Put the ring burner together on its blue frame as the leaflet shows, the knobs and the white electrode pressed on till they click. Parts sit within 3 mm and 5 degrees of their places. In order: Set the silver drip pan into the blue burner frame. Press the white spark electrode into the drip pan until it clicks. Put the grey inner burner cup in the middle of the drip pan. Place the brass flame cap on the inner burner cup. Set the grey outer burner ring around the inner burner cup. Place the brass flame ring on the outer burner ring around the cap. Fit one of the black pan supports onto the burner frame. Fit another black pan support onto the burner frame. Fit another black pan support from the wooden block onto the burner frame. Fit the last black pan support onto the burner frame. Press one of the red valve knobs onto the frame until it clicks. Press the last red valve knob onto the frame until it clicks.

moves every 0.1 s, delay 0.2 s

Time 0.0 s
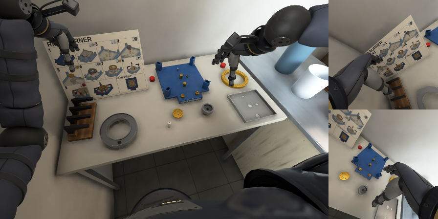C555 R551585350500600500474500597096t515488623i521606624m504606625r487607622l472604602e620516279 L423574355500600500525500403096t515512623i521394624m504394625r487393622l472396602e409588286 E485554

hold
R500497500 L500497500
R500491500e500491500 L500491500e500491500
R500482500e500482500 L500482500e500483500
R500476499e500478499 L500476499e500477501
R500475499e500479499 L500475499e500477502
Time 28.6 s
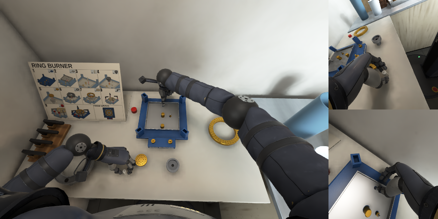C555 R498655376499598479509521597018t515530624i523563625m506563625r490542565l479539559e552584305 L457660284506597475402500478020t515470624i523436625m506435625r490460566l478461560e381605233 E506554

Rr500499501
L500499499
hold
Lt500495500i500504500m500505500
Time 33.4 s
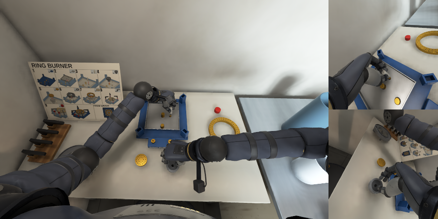C555 R507648289500600500404500530018t515530624i523563625m506563625r490540566l478539559e609584282 L507646354522597487446500416006t515464624i524443625m505443625r490457556l478458551e432622282 E506554

L500500500
Lt500485495m500512494
Rt500497500i500504500m500504500 L500501500
Rt500488500i500512500m500512500 L501504500
Rt500480500i500520500m500520500 L501508499500500501500
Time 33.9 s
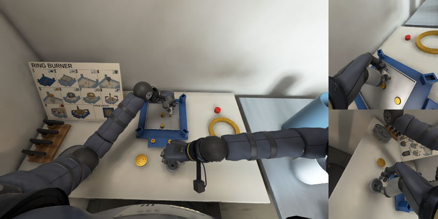C555 R507648289500600500404500530018t515530624i523563625m506563625r490540566l478539559e609584282 L507646354522597487446500416006t515464624i524443625m506443625r490457556l478458551e432622282 E506554

Rt500482500i500518500m500518500 L500509499
Rt500488500 L500508500
L500507500
L499509499
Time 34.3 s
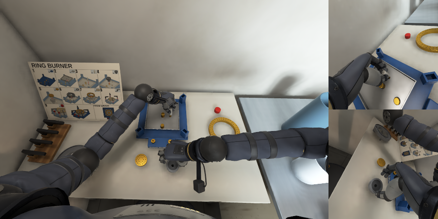C555 R507648289500600500404500530056t515512625i523583625m506583626r490540566l478539559e609584282 L507649354521597487446500416006t515464624i524444625m506443625r490457556l478458551e433622282 E506554

L499510499
hold
hold
hold
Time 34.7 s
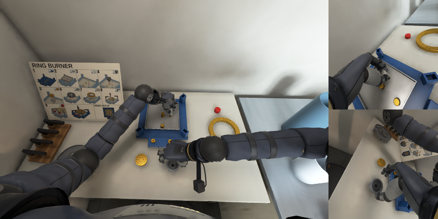C555 R507648289500600500404500530062t515508625i523585625m506585625r490540566l478539559e609584283 L507649354522597488446501416006t515464624i524444624m506443625r490457556l478458551e433622282 E506554

hold
R500500502 Li498505498
R500501503
hold
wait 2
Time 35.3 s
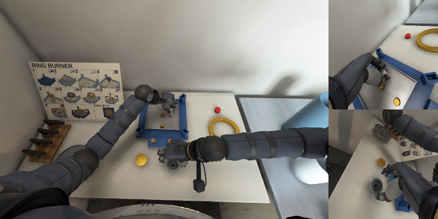C555 R507648290500600500404500530062t515508625i523585625m506585625r490540566l478539559e609584283 L507649354522597488446501416006t515464624i523443624m506443625r490457556l478458551e433623282 E506554

L499502499
L499497499
L500497500
hold
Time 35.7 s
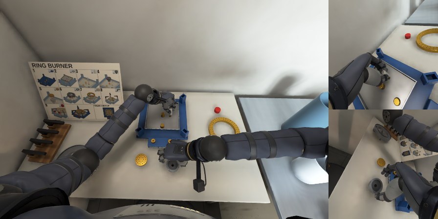C555 R507648290500600500404500530062t515508625i523585625m506585625r490540566l478539559e609584283 L507649354521597487446501416006t515464624i523443624m506443625r490457556l478458551e433622282 E506554

hold
hold
hold
hold
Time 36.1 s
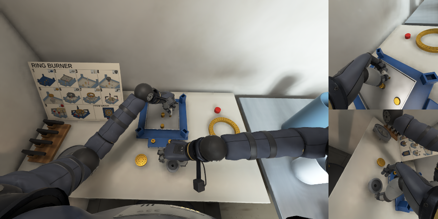C555 R507648290500600500404500530062t515508625i523585625m506585625r490540566l478539559e609584283 L507648354521597487446500416006t515464624i523443624m506443625r490457556l478458551e433622282 E506554

hold
hold
L500499499502500502500
L501499499504500504500
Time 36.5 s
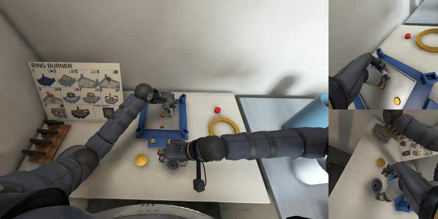C555 R507648290500600500404500530062t515508625i523585625m506585625r490540566l478539559e609584282 L507648354521597487446500416006t515464624i523443624m506443625r490457556l478458551e433622282 E506554

L501500499504500504500t499484495i500505499m500512493
L501501499503500503500
L501502500
L500503501
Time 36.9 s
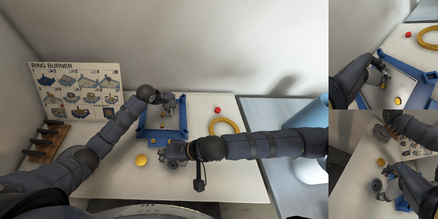C555 R507648290500600500404500530062t515508625i523585625m506585625r490540566l478539559e609584282 L507648354516598491446501416007t515464624i524443625m507443625r490457556l478458551e433622282 E506554

L499504501
L499504500
L500503498
hold
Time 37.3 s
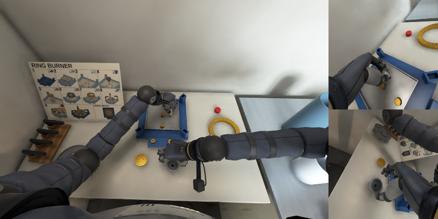C555 R507648290500600500404500530062t515508625i523585625m506585625r490540566l478539559e609584282 L507649354515598492446502416007t515465625i524444625m508442625r490457556l478458551e433622281 E506554

hold
L500500501
L500502501
L500503500t501484494i499503499m498514493
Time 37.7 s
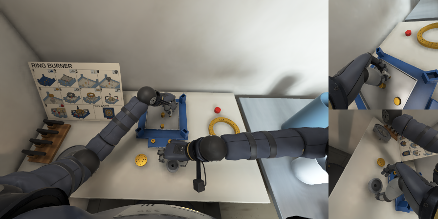C555 R507648290500600500404500530062t515508625i523585625m506585625r490540566l478539559e609584282 L507650354515598492446502416007t514465625i524444625m508442625r490457556l478458551e433623281 E506554

L500502499
hold
hold
Lt501492498i499502500m499507497
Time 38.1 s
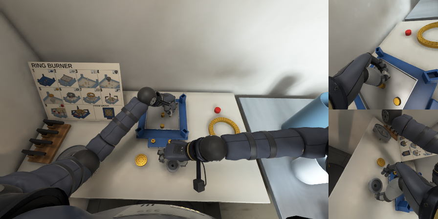C555 R507648290500600500404500530062t515508625i523585625m506585625r490540566l478539559e609584282 L507651354515598492446502416007t515464624i524444625m508442625r490457556l478458551e433623281 E506554

Lt500500501i500501500m500501500
Lt500502500i500499500m500498500
L500500500t500502500i500497500m500497500
Lt500503499i500495500m500496500
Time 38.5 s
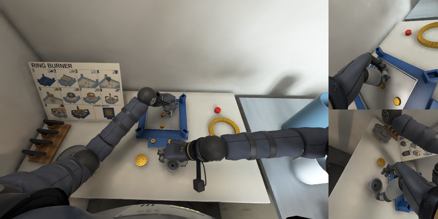C555 R507648290500600500404500530062t515508625i523585625m506585625r490540566l478539559e609584282 L507651354515598492446502416009t515466625i524444625m507442626r490457556l478458551e433623281 E506554

Lm500496500
Lr500501502l500501501
Li500498500r500503503l501502503
L500498499502500502500m499500500r500502506l501503504
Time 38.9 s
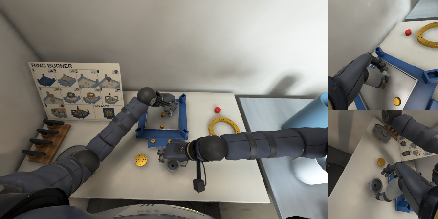C555 R507648290500600500404500530062t515508625i523585625m506585625r490540566l478539559e609584282 L507651354515598492446502416016t515469624i524439625m507437626r490457556l478458551e433623281 E506554

L501494498504500507500i499499500r500501504l501501505e499497506
L501491498504500510500r500500503e496492512
L501491498505500510500r500500502l501501503e497491513
L501494499504500507500r500500502l500500502
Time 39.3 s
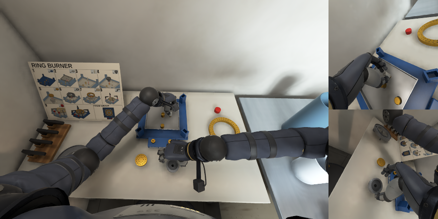C555 R507648290500600500404500530062t515508625i523585625m506585625r490540566l478539559e609584282 L507649353509600496446501416017t515469624i524438625m507437625r490459561l479461556e433622282 E506554

Lr500500502l500500502
L500499499r500500502
Lr500500502
L500500500l501500501
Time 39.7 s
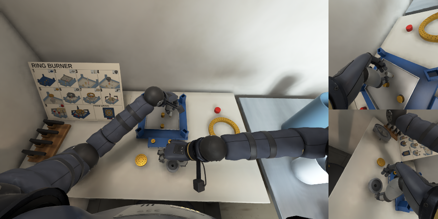C555 R507648290500600500404500530062t515508625i523585625m506585625r490540566l478539559e609584282 L507647353500600500446500416017t515469624i523437625m507437625r490459564l478461559e432620285 E506554

Lt500495500i500505500m500505500r500500501
hold
Li500505500m500506500
Lt500499500i500501500m500501500
Lt501488496i499506498m499506497r500500499l500500499
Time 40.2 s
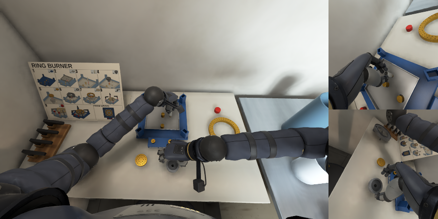C555 R507648290500600500404500530062t515508625i523585625m506585625r490540566l478539559e609584282 L507647353501600500446500416009t515466624i523442625m507441626r490459566l479461560e432620285 E506554

Lt500497500i500502500m500502500r500500501l499500500
Lt501489496i499506498m500506497r500500499l500500499
Lt503480491i498510496m499511495r500500497l500500498
L500503500t500498500i500501500m500501500r500501500l501500500
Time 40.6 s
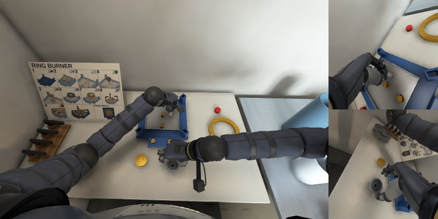C555 R507648290500600500404500530062t515508625i523585625m506585625r490540566l478539559e609584282 L507647353501600500446500416000t515459623i523445625m506445624r490459566l478461559e432620285 E506554

L500507500t500498500i500501500m500501500r500500497l501500497
L500511499t499509503i501495502m501497502r500500502l500500502
L499515499t500501500i501498501m500499500r500500501l500500501
L498518499m500499501r500499500l500499500
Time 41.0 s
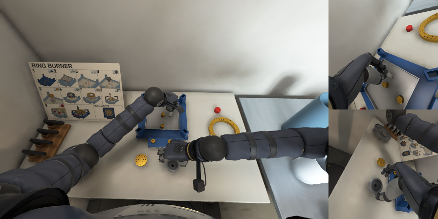C555 R507648290500600500404500530062t515508625i523585625m506585625r490540566l478539559e609584283 L507648354501600501446501416000t516456622i522450623m506448623r490460563l479461557e432620285 E506554

L497522498498500502500t500495499i501498501m500499501r500500497l501500497
L496522497t501494498m500499501l501500497
L496522495t501492497i501496502m500499501r500500497l501500498
L495522494t501493498i501496502r500500497l501499498
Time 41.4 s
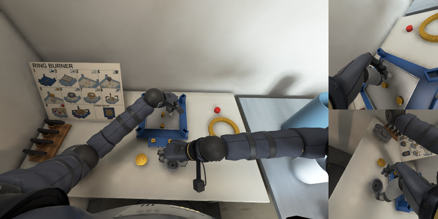C554 R507648290500600501404500530062t515508625i523585625m506585625r490540566l478539559e609584284 L508649355502600502446503416000t515460623i522453621m506450622r490459563l479461557e433621286 E506554

Lt501494498m500499501l500499498
Lt501492498i500498502m500501501r500500497l500500498
Lt501491497l500500498
Lr500499497l500499498
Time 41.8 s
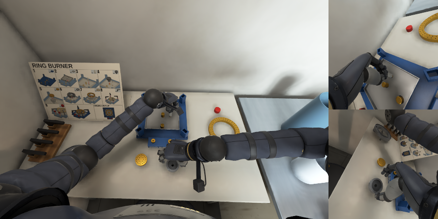C554 R507648290500600500404500530062t515508625i523585625m506585625r490540566l478539559e609584283 L507648354502600503446503416000t515459623i522452622m506450622r490460560l479460554e432621285 E506554

L497519496t501494498i501497502m500500501r500499499l500500499
L498513497t500501499i502492502m500494501r500500502l500500502
L498507499t500510501i502486503m501488502r500501507l500501504
L500501500t499513501i502485503m501487502r500501505
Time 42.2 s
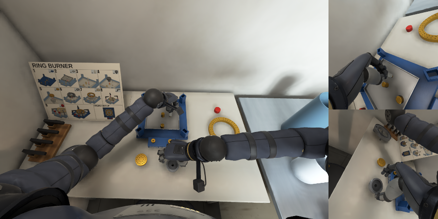C554 R507648290500600500404500530062t515508625i523585625m506585625r490540566l478539559e609584283 L507648354502600502446503416000t516458623i522452622m506450623r490459557l479460552e432621285 E506554

L500498501i502483504m501487503l501502503
Li501485503m500490503r500500502l501501503
L501502501i500496501m500497501
L501506500i500501500m500501500r500500502
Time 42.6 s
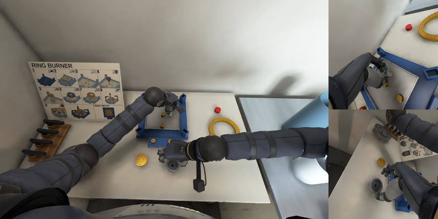C555 R507648290500600500404500530062t515508625i523585625m506585625r490540566l478539559e609584282 L507648353500600500446500416019t515470624i524436626m507436625r491460563l479461557e432620285 E506554

L500509500r499500502l500500501
L500510501i500502499
L500508501
hold
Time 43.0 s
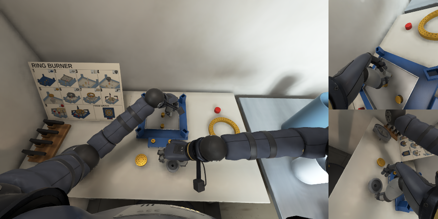C555 R507648290500600500404500530062t515508625i523585625m506585625r490540566l478539559e609584283 L507651353500600500446500416021t515471624i524435626m507435626r490460566l479461559e433621285 E506554

L500501500
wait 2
Lt500496501i500504501m500505500
hold
Lt500496500i500505500m500506500
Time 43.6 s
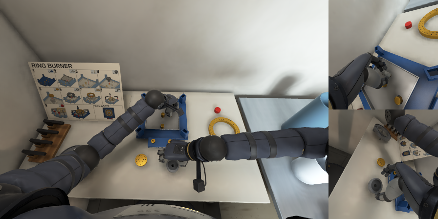C555 R507648290500600500404500530062t515508625i523585625m506585625r490540566l478539559e609584282 L507652353500600500446500416021t515471624i524436625m507435625r490460566l479462559e433621284 E506554

Lt500494500i500507500m500506500
Lt500494500i500507500m500506500
Lt500499500i500506500m500501500
Lt501495498i499503498m499503498
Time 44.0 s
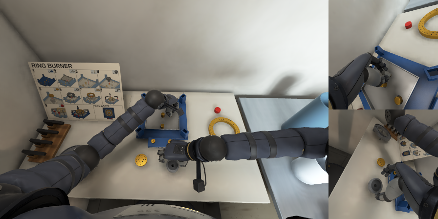C555 R507648290500600500404500530062t515508625i523585625m506585625r490540566l478539559e609584282 L507652353500600500446500416011t515467625i524441626m507442626r490460566l479462559e433621284 E506554

Lt501488496i498505497m499506497r500499498l500499499
Lt502482494i498508497m499509496r500500497l501500497
Lt501486496i499507498m500506498
L500499500r500500497l501499497
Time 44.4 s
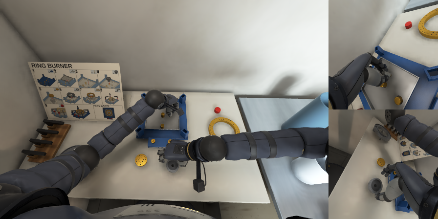C555 R507648290500600500404500530062t515508625i523585625m506585625r490540566l478539559e609584282 L507652353500600500446500416008t515466625i524443626m506443625r490460566l479461559e433621284 E506554

L500497500i498507497m500506497r500500497l501499497
L500496500
Lt501487495r500500497l500500498
Lt502485495i498508497m499507497l500500498
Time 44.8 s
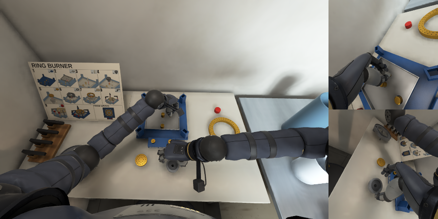C555 R507648290500600500404500530062t515508625i523585625m506585625r490540566l478539559e609584282 L507652353500600500446500416007t515465625i525444626m506443626r490460562l479460555e433621284 E506554

Lt502483494i498509497m499508496r500499497l500500498
Lt502482494l500499498
R500503499 Lt501491497i499505498m500504498r500500499l500499500
R501509498 Lt500501500i500500499m501499500r500501501l500500501
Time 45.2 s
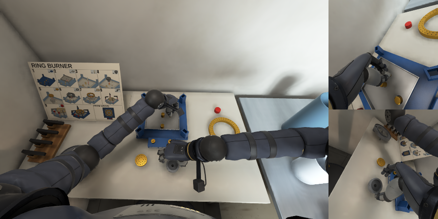C555 R507648289500600500404500530062t515508625i523585625m506585625r490540566l478539559e609584282 L507652353500600500446500416006t515465624i524443626m506444626r490460559l479460553e433621284 E506554

R501515497e498505499 L500498500t500502500i500498500m501498500
R500519498e497507499 L500499500t500503500i500497500m500496500
R500517499e497508497 L500502499t500503500i500496500m500496500
R500512500e498506497 Lt500507500i500492500m500491500r500500502l500500502
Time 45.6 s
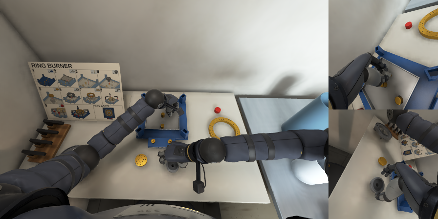C555 R507652289500600500404500530062t515508625i523585625m506585625r490540566l478539559e609585282 L507651353500600500446500416010t515467625i524442625m506443626r490460559l478460553e433621284 E506554

R500507500e499504498 L500499499t500514500i500485500m500485500l500501504
Re500502499 L500492499t500520500i499479500m500479500r500499504
L500487500i499483500m500483500r500499504l501501504
L500486500l501500502
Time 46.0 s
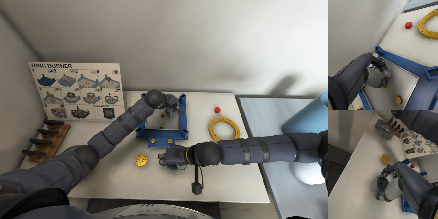C555 R507658289500600500404500530062t515508625i523585625m506585625r490540566l478539559e608588281 L507652353500600500446500416025t515474625i524434626m506434625r490460560l478460555e433621284 E506554

L500490500r500500502l501500502
L500495500r500500502
Ll500500501
hold
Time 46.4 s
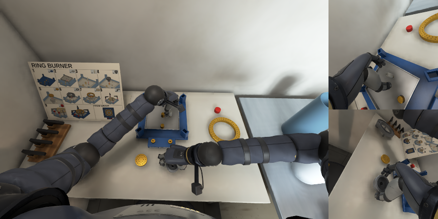C555 R507658289500600500404500530062t515508625i523585625m506585625r490540566l478539559e608588281 L507646353500600500446500416058t515489625i523417626m506417626r490460564l479461558e433620286 E506554

hold
hold
hold
R500500499
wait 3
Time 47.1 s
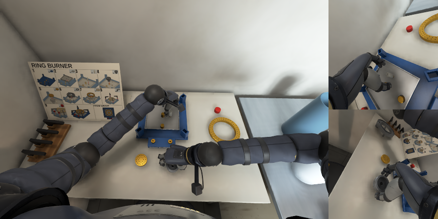C555 R507658289500600500404500530062t515508625i523585625m506585625r490540566l478539559e608588281 L507646353500600500446500416058t515490625i523417626m506417626r490460566l479461559e433620286 E506554

Rt500505500i500494500m500495500
hold
Rt500505500m500495500
Rt500499500i500495500m500495500
Rt500499500i500495500m500495500
Ri500499500m500499500
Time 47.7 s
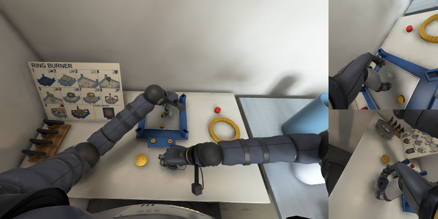C555 R507658289500600500404500530053t515512625i523579625m506581625r490540566l478539559e608588281 L507646353500600500446500416058t515490625i523417626m506417626r490460566l479461559e433620286 E506554

Rt501508499i500499500m500499499r500500499
Rt501516499i500497500m500496499r500500497l501500497
Rt501520497i499493499m500493498
Rt501517498i499492499m500492498r500500497
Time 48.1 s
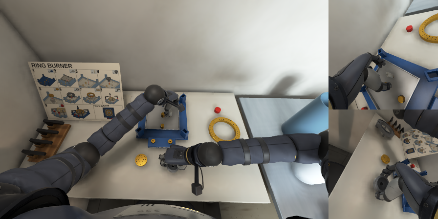C555 R507658289500600500404500530051t515512624i524577625m506579625r490540566l478539559e608588281 L507646353500600500446500416058t515490625i523417626m506417626r490460566l479461559e433620286 E506554

Rt501518497i499489498m500490498r500500497l501500498 L497496498500501500500
Rl501500498 L494489495500503500500
Rr500500497l500500498 L485485489500507500500
Rr500500497l500500498 L473484481500511500500
